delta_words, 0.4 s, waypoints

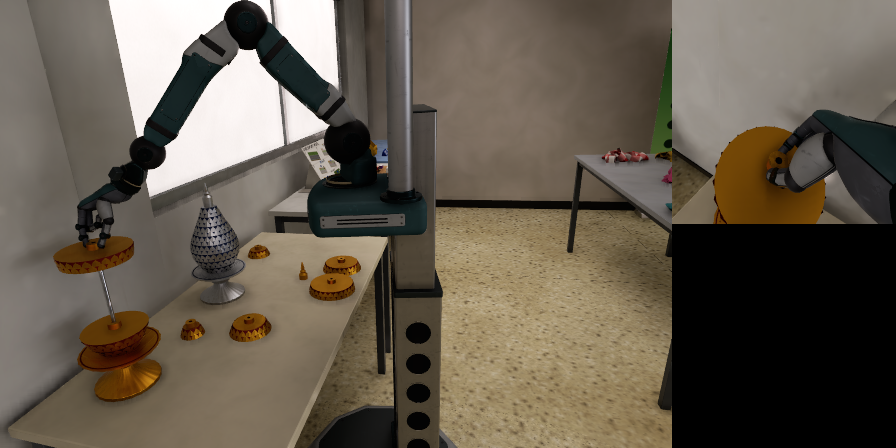R -568 301 889, -11 93 -36, -97 -3 22, 13, tips 15 27 124, 15 65 125, 6 45 63. Base. Camera 677, -2 31 95, 100 6 0

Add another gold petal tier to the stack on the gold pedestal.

R down 119 tipaway 0 close 13t501516496i502484495m500500500 B500500500
